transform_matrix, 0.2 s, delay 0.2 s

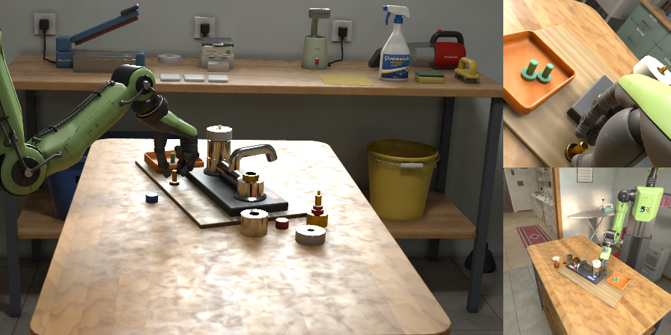R 510 -179 41, 0 0 -100, 100 -9 0, 18, tips 15 30 124, 24 63 126, 6 63 125, -10 40 66. Base. Camera -503 -1512 547, 65 70 -28, 74 -67 4
matrix: 0.087 0.996 0.000 0.510 0.996 -0.087 0.000 -0.179 0.000 0.000 -1.000 0.041; gripper: 0.018; thumb: 0.015 0.030 0.124; index: 0.024 0.063 0.126; middle: 0.006 0.063 0.125; ring: -0.010 0.040 0.066
base: 0.000 0.000 0.000

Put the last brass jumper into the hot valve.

matrix: 0.086 0.996 0.001 0.511 0.996 -0.086 0.000 -0.179 0.000 0.001 -1.000 0.039; gripper: 0.003; thumb: 0.015 0.037 0.124; index: 0.024 0.054 0.126; middle: 0.006 0.055 0.125; ring: -0.010 0.041 0.066
